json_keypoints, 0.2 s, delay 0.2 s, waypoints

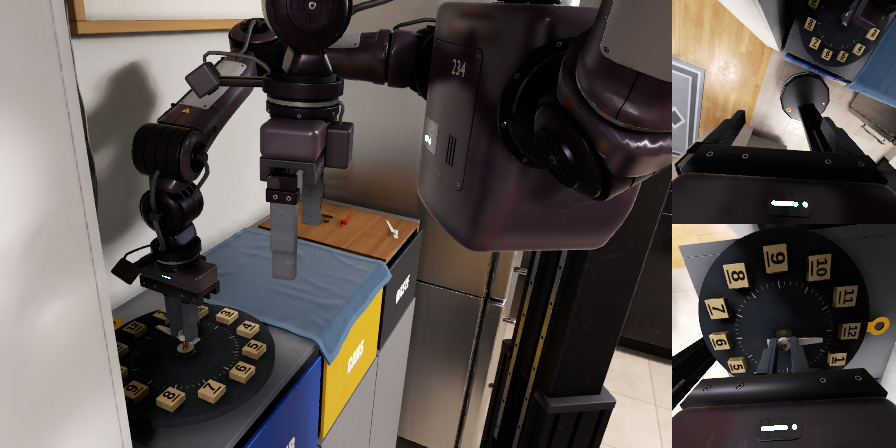R 486 -64 78, 0 -1 -100, 84 -55 0, 17. L 329 161 342, 0 0 -100, -28 -96 0, 110. Base. Camera 365 605 553, -14 -90 -40, -99 14 5
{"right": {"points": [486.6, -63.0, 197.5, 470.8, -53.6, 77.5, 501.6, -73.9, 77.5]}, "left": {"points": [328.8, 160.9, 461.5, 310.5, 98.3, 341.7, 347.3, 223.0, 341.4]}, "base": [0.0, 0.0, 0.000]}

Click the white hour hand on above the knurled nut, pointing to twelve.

{"right": {"points": [486.1, -62.8, 187.7, 474.0, -55.6, 67.7, 497.8, -71.2, 67.7]}, "left": {"points": [328.3, 161.3, 461.5, 310.7, 98.4, 341.7, 346.7, 223.3, 341.4]}, "base": [-0.4, -0.3, 0.000]}
